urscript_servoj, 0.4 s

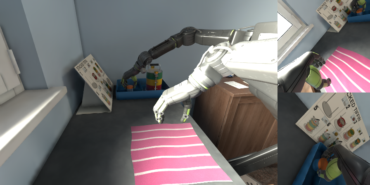R joints 96 31 -122 67 70 -39 38, 672 -259 79, 4 -24 -97, 98 20 -1, 38, tips 16 20 124, 22 71 125, 4 74 126, -12 64 122, -28 68 109. L joints 102 57 -107 135 53 -72 82, 417 175 159, 0 0 -100, -100 7 0, 51, tips 15 -14 124, 21 -80 125, 4 -80 125, -13 -81 121, -28 -82 109. Torso joints 353. Base. Camera 456 565 420, 17 -90 -41, -98 -18 -1
servoj([1.6714, 0.5411, -2.1281, 1.1645, 1.2224, -0.6844, 0.6649]) # right
rq_move(155) # right
set_thumb([0.016, 0.020, 0.124]) # right
set_index([0.022, 0.071, 0.125]) # right
set_middle([0.004, 0.074, 0.126]) # right
set_ring([-0.012, 0.064, 0.122]) # right
set_little([-0.028, 0.068, 0.109]) # right
servoj([1.7824, 0.9909, -1.8714, 2.3503, 0.9177, -1.2573, 1.4326]) # left
rq_move(119) # left
set_thumb([0.015, -0.014, 0.124]) # left
set_index([0.021, -0.080, 0.125]) # left
set_middle([0.004, -0.080, 0.125]) # left
set_ring([-0.013, -0.081, 0.121]) # left
set_little([-0.028, -0.082, 0.109]) # left
set_torso([0.353])
set_base([0.000, 0.000, 0.0000])

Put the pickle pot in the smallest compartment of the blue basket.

servoj([1.6122, 0.5255, -2.1260, 1.1300, 1.1736, -0.6472, 0.6997]) # right
rq_move(193) # right
set_thumb([0.016, 0.040, 0.120]) # right
set_index([0.021, 0.061, 0.123]) # right
set_middle([0.005, 0.065, 0.124]) # right
set_ring([-0.012, 0.063, 0.121]) # right
servoj([1.7825, 0.9913, -1.8714, 2.3513, 0.9176, -1.2575, 1.4331]) # left
rq_move(118) # left
set_thumb([0.015, -0.013, 0.124]) # left
set_little([-0.027, -0.082, 0.109]) # left
set_base([0.000, 0.000, 0.0005])
